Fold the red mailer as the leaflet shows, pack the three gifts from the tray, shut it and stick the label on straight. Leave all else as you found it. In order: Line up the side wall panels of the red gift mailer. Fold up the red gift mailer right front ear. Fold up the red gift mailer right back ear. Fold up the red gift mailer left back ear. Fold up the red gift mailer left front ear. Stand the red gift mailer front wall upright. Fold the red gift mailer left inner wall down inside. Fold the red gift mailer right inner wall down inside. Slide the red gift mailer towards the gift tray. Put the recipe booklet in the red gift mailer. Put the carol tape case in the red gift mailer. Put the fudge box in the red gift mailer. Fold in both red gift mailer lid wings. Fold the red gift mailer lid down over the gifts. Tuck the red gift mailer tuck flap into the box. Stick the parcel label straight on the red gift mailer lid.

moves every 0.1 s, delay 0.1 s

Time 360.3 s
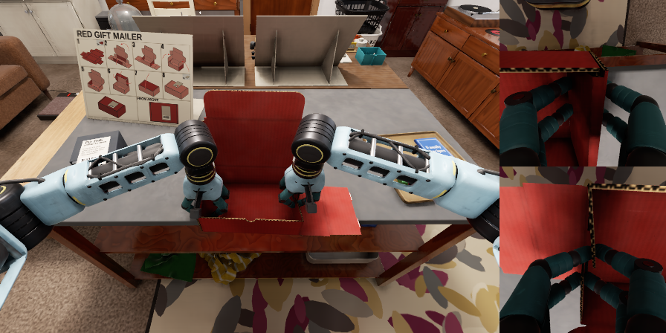C548 R531620332506599511400506499000t518505623i519518628m481506625r481493625e596571292 L473624326498600500400498504020t519517629i519482629m481481629r481517628e408578291 E500549

L496507500499500496500t500490497i500519493m500518493r500483494
L496506500500500502500t500490497i500520492m500519492r500483493
L498507499500500504500i500522491m500521491r500483493
Lt500491497i500521491m500520491r500483493
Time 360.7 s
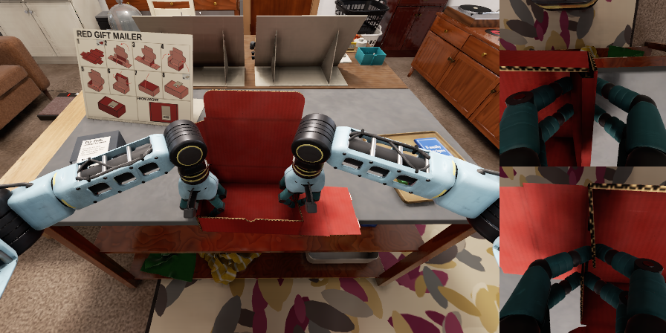C548 R531620332506599511400506499000t518505623i519518628m481506625r481493625e596571292 L472625326502600500400502504014t519514628i519484629m481484629r481514627e404578289 E500549

Lt500491497m500518492r500483493
L500505500t500488496i500517493m500516494r500481492
Lt500488495i500518492m500517493r500480491
Lt500487495i500519491m500518492r500479490
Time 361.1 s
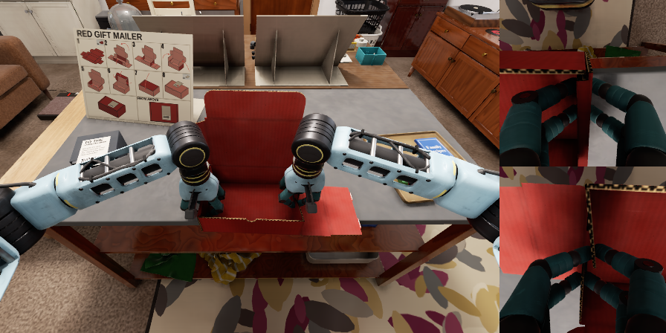C548 R531620331506599511400506499000t518505623i519518628m481506625r481493625e596571292 L471625326500600500400500503004t519510627i519490627m481490627r481510627e405578289 E500549

Lt500487494i500521489m500520490r500478489
Rt500500501i500483495m500489494r500512494 Lt500490496i500516492m500516492r500483492
R501504500t500500501i500494499m500496498r500504498 Lt500497499i500506498m500505498r500494498
Rt500500499i500501500m500501500r500499500 L500504499t500501500i500499500m500499500r500501500
